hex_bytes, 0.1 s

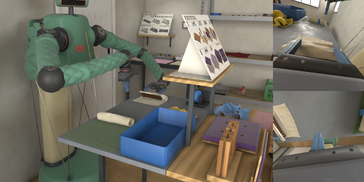R -49 452 1547, 8 99 15, -46 17 -87, 0. L 124 532 1794, -49 15 -86, -87 0 50, 110. Base. Camera 1385, 1 28 96, 100 -2 0

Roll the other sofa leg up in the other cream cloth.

800800800800800800FF5805801847800800800013800800800
